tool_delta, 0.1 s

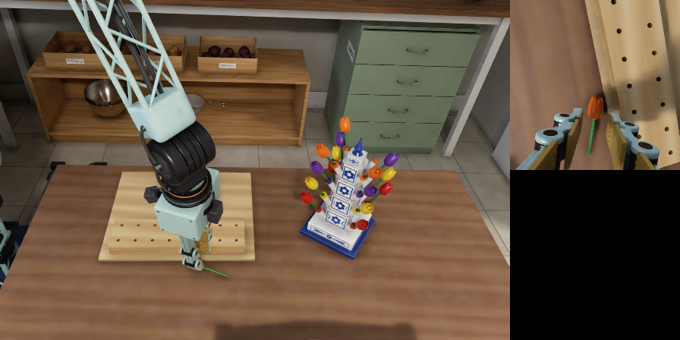R -87 794 610, 3 99 15, 30 -15 94, 34. Base. Camera 870, 3 66 75, 100 -5 0

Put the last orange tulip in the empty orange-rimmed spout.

R499500509500500500500 B500500500
